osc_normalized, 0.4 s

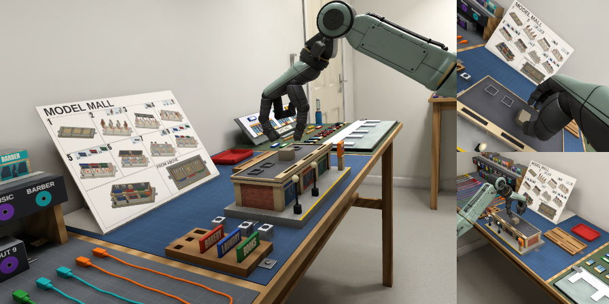R 585 -117 144, -1 1 -100, 94 -33 -1, 39, tips 20 27 148, 31 85 150, 8 85 150, -13 49 79. Base. Camera 523 670 281, 24 -95 -21, -97 -23 -10

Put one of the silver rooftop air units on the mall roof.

[0.000, 0.000, 0.005, 0.000, 0.000, 0.000, 0.14, 0.001, -0.097, 0.012, -0.019, 0.117, 0.013, -0.009, -0.123, -0.097, 0.000, 0.000, 0.008, 0.000, 0.000, 0.000]
